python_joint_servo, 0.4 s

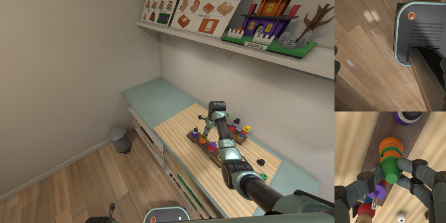R joints 28 8 79 7 -108 28, 555 -298 965, -1 0 -100, 87 -50 0, 14, tips 0 -16 145, 12 16 147, -12 14 145. L joints -52 4 121 2 -70 92, 124 249 806, 0 0 -100, -1 -100 0, 126, tips 0 75 145, 12 -74 147, -12 -74 147. Torso joints 850. Base. Camera 132 -5 1614, 70 -4 -71, -5 -100 0
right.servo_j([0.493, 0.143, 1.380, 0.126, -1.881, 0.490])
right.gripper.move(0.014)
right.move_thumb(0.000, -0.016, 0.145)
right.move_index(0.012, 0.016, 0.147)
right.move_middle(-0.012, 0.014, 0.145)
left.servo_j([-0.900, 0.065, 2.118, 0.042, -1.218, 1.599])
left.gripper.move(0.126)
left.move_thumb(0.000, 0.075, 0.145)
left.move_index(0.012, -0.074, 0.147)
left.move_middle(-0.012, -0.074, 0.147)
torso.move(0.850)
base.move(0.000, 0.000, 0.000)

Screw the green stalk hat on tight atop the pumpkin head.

right.servo_j([0.497, 0.139, 1.373, 0.124, -1.874, 1.408])
right.gripper.move(0.000)
right.move_thumb(0.000, 0.000, 0.138)
right.move_index(0.012, 0.002, 0.142)
right.move_middle(-0.012, 0.006, 0.142)
left.servo_j([-0.898, 0.066, 2.118, 0.043, -1.219, 1.599])
